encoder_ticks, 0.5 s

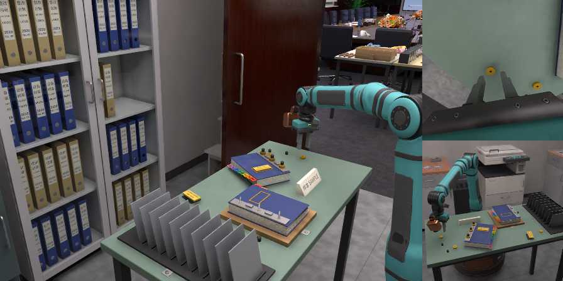R joints 21 5 99 0 76 -5, 660 -227 66, 0 1 -100, 27 96 0, 34. Base. Camera -248 1011 695, 72 -58 -38, -62 -78 0
2285,2103,3173,2051,2918,1986,34,0,0,2048

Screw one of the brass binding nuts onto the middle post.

2292,2112,3172,2047,2908,1984,34,0,0,2048
